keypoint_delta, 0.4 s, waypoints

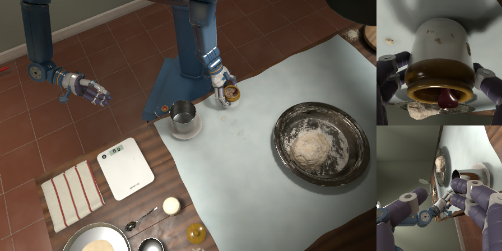R -329 740 487, 91 25 -33, -25 97 3, 28, tips 0 -23 145, 12 22 146, -12 22 146. L 133 936 600, 43 86 -27, 53 0 85, 69, tips 0 45 145, 12 -41 147, -12 -40 146. Camera 997, -5 90 44, 100 5 0

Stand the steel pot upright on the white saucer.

R500500501498504499501495499t500500500i500501500m500501500 L502465435490500460484500502t500478497i500518498m500518497
